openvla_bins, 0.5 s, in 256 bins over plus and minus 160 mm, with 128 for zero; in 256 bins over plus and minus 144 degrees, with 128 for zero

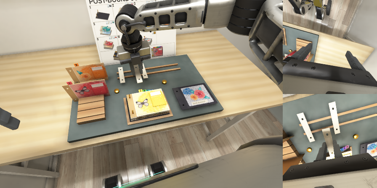R -17 -95 531, 10 55 83, 97 -22 3, 21. L -324 73 251, 0 58 81, -96 21 -15, 110. Base. Head -15 54. Camera 1247, 0 -58 -81

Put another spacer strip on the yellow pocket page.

112 204 71 127 124 130 0 128 128 128 128 128 128 255 128 128 128 128 128
